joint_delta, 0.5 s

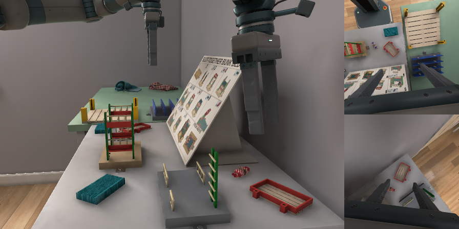R joints 91 24 -91 70 -99 90 91, 770 -196 948, 12 -12 -99, -71 -70 0, 78. L joints 102 55 -91 103 99 -97 48, 586 348 1045, 0 0 -100, 0 100 0, 128. Torso joints 687. Base. Camera 527 -668 1085, 13 96 -23, 99 -13 0

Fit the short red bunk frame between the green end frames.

R455464483372467466576500 B500500500
